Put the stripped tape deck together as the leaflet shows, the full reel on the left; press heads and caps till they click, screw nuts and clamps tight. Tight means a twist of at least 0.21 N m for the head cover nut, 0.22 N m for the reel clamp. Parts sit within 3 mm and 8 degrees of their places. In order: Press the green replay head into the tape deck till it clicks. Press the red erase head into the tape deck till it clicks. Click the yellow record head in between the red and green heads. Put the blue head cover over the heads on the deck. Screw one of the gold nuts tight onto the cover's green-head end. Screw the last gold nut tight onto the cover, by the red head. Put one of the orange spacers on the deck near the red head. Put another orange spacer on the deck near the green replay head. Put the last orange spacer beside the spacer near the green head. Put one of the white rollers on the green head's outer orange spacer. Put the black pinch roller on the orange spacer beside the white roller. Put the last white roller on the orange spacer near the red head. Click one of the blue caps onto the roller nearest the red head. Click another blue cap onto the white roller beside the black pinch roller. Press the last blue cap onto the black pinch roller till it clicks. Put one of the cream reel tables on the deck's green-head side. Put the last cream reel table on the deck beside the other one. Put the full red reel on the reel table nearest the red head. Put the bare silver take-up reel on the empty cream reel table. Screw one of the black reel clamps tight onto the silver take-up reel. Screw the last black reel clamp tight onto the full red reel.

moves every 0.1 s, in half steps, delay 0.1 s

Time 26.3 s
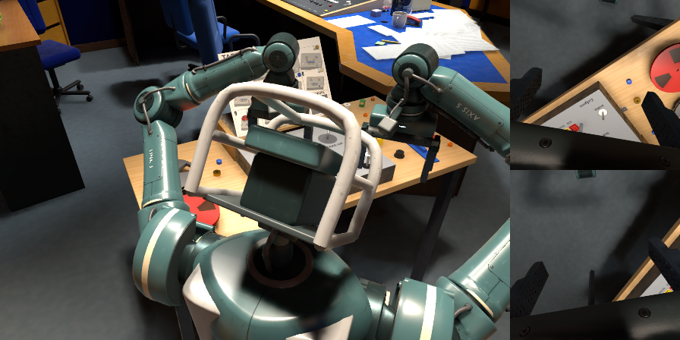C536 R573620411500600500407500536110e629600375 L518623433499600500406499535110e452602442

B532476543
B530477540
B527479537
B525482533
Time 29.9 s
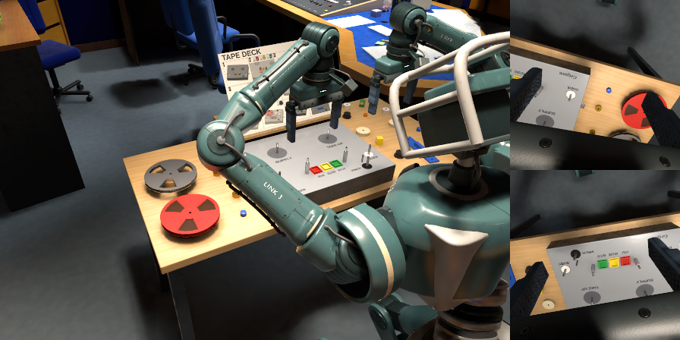C536 R589620478500600500414500449110e653600498 L538623448500600500414499448110e492602401

B505472538
B505475535
B504478530
B504481525
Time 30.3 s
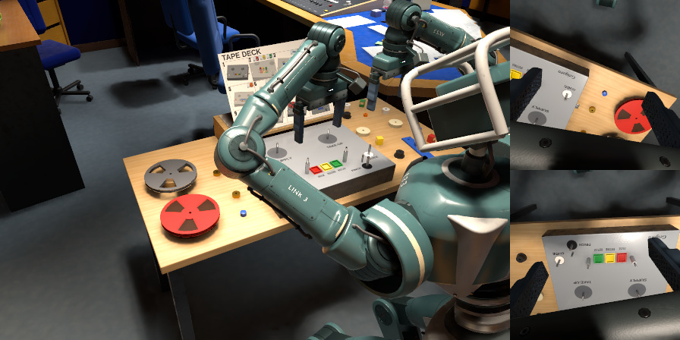C536 R588620483500600500420500440110e650600510 L540623448500600500421499439110e499602397

B503485521
B502488516
B501492511
B501496506
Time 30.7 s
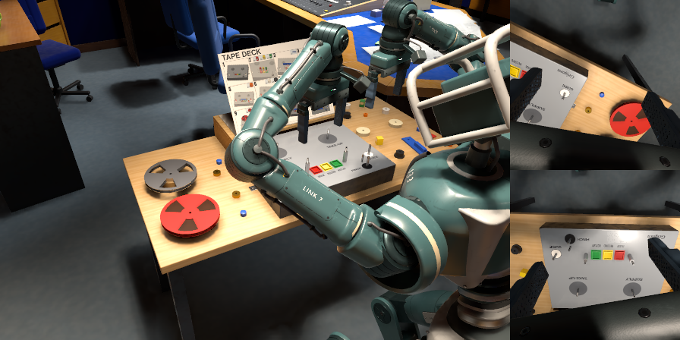C536 R588620486500600500424500435110e648600516 L542623448500600500424499435110e503602395

hold
hold
hold
hold
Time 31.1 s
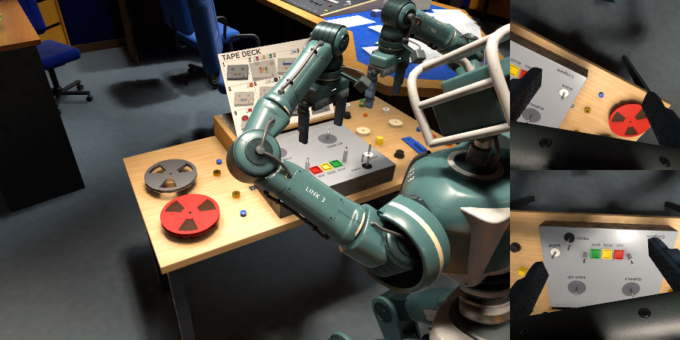C536 R588620487500600500424500435110e648600516 L542623448500600500425499434110e503602395

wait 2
L499500502
L499502506504498500500
L498504514509498500500
L497504523512498499500
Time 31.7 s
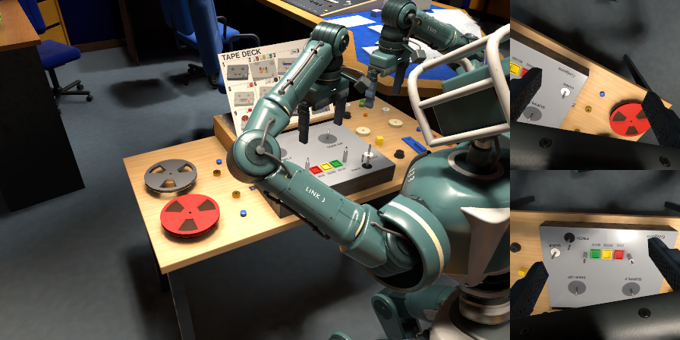C536 R588620487500600500424500435110e648600516 L542623450500600503425502434110e503602395

L495504531515496500500
L493504536520494500500e498500490
L491504544524494500500e496500485
L488502552530496500500e495504487
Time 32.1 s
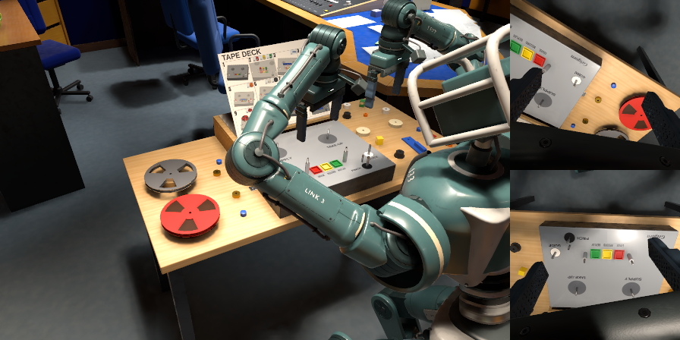C536 R588620487500600500424500435110e648600516 L540624457500599516428511432110e503603393

L485500559534496502500e492508488
L480494564539496502500e492508488
L479488567540496503500e491508485
L475482570544498504500e491508485
